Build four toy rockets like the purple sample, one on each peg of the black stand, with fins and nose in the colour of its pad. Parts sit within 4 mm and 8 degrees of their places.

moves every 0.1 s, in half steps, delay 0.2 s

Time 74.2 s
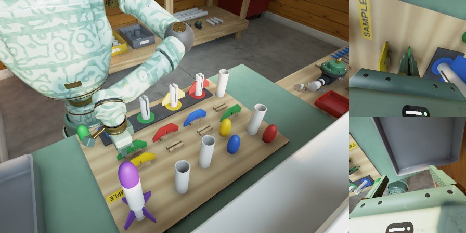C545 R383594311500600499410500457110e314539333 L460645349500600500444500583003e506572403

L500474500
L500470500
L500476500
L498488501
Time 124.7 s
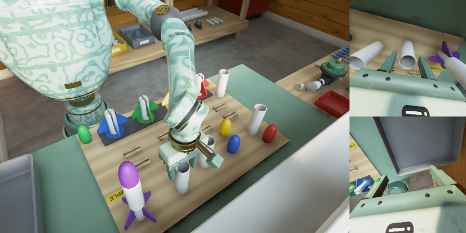C545 R383594311500600499410500457110e314539333 L508629323500600500417500444057e496559393

Le497496495
hold
hold
L501498502500500500460
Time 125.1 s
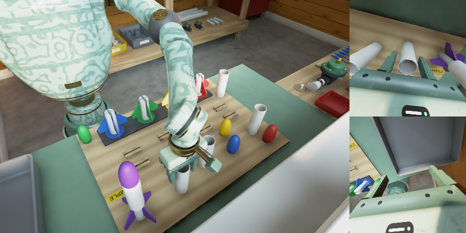C545 R383594311500600499410500457110e314539333 L507631323500600500417500445057e496559392

L501498502500500500460
L500498500500500500460
L498498501500500500490
L498498501500500500490
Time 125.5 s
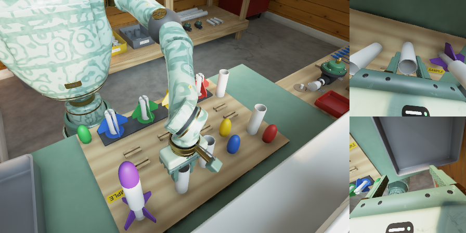C545 R383594311500600499410500457110e314539333 L508631322500600500417500445039e495559392

L501488502500500500490
L500478500
L500470500
L498470501
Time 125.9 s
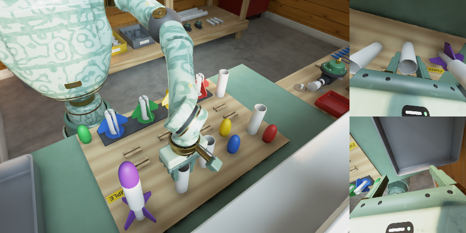C545 R383594311500600499410500457110e314539333 L508629322500600500417500445039e496558392

L499482503
hold
L500498500
hold
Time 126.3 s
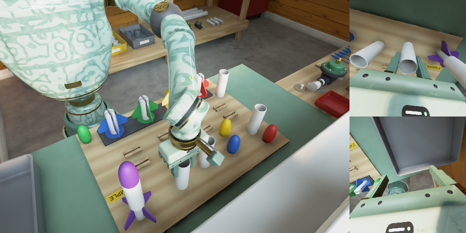C545 R383594311500600499410500457110e314539333 L508625323500600500417500445039e497555393

L498494501
L498478504
L497462509
L489458526
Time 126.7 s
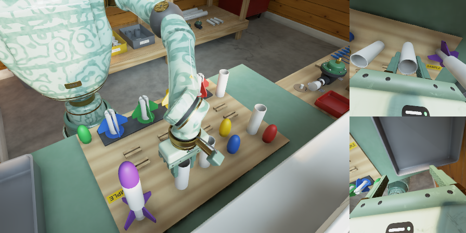C545 R383594311500600499410500457110e314539333 L507623323500600500417500445039e498554393

L479458545
L467460571
L456460593e558438575
L450458604e549438580
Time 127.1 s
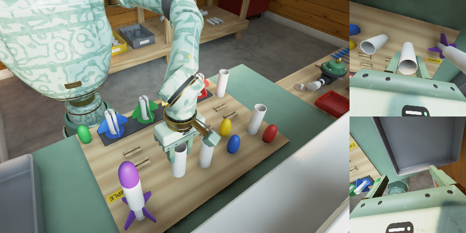C545 R383594311500600499410500457110e314539333 L503614332501600499417500445039e508544404

L449458609
L448460610
L448458610504498502500
L448458610
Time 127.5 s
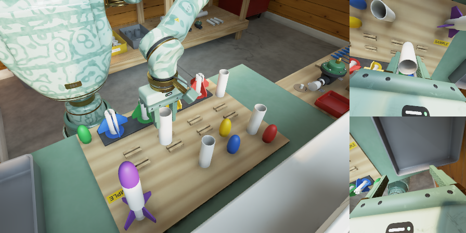C545 R383594311500600499410500457110e314539333 L491604358501600499417500445039e518532421

L449458609
L454464601
L456472590
L466482572
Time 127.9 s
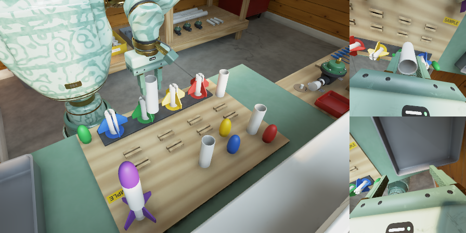C545 R383594311500600499410500457110e314539333 L482596379501600499417500444039e522525437

L476492551
L487498528501500502500
hold
hold
